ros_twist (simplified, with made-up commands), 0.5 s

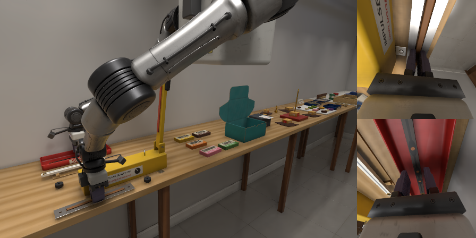R 489 -396 43, 0 0 -100, 24 -97 0, 34. L 424 -38 20, 0 -1 -100, -24 97 -1, 9. Base. Camera 414 623 461, -38 -88 -27, -92 39 1

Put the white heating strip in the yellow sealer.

right_twist: {linear: {x: 0.018, y: 0.169, z: 0.058}, angular: {x: 0.00, y: 0.00, z: 0.00}}
right_gripper: {position: 0.034}
left_twist: {linear: {x: 0.000, y: 0.000, z: 0.000}, angular: {x: 0.00, y: 0.00, z: 0.00}}
left_gripper: {position: 0.000}
cmd_vel: {linear: {x: 0.000, y: 0.000}, angular: {z: 0.000}}
